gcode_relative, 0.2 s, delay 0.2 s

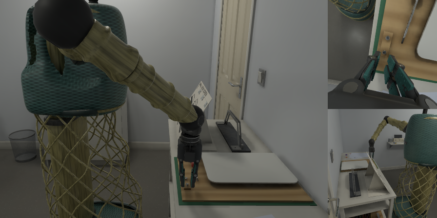R 517 -433 58, -1 0 -100, 100 3 -1, 22. Base. Camera 514 -1235 568, -10 95 -30, 99 11 1

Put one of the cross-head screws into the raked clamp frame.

G91 G1 X0.2 Y0.2 Z-6.9
